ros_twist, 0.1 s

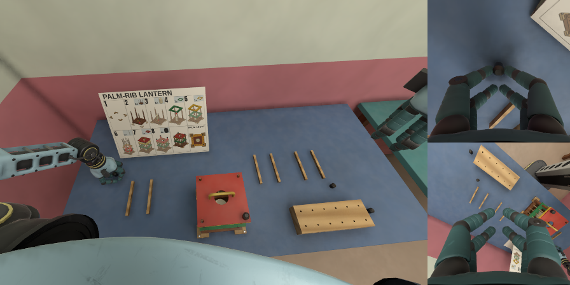R 383 -307 437, 0 0 -100, -76 64 0, 12, tips 19 -14 131, 19 14 132, -19 14 131, -19 -14 131. L 326 475 26, 0 0 -100, 72 -70 0, 15, tips 19 15 130, 19 -16 131, -19 -9 129, -19 9 129. Base. Camera 122 13 719, 54 9 -84, 17 -98 0

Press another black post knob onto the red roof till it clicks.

right_twist: {linear: {x: 0.000, y: 0.000, z: 0.000}, angular: {x: 0.00, y: 0.00, z: 0.00}}
right_gripper: {position: 0.012}
right_thumb: {thumb_x: 0.000, thumb_y: 0.000, thumb_z: 0.000}
right_index: {index_x: 0.000, index_y: 0.000, index_z: 0.000}
right_middle: {middle_x: 0.000, middle_y: 0.000, middle_z: 0.000}
right_ring: {ring_x: 0.000, ring_y: 0.000, ring_z: 0.000}
left_twist: {linear: {x: 0.012, y: -0.174, z: 0.133}, angular: {x: 0.02, y: 0.00, z: 0.38}}
left_gripper: {position: 0.000}
left_thumb: {thumb_x: 0.000, thumb_y: 0.000, thumb_z: 0.000}
left_index: {index_x: 0.000, index_y: 0.000, index_z: 0.000}
left_middle: {middle_x: 0.000, middle_y: 0.000, middle_z: 0.000}
left_ring: {ring_x: 0.000, ring_y: 0.000, ring_z: 0.000}
cmd_vel: {linear: {x: 0.000, y: 0.000}, angular: {z: 0.00}}
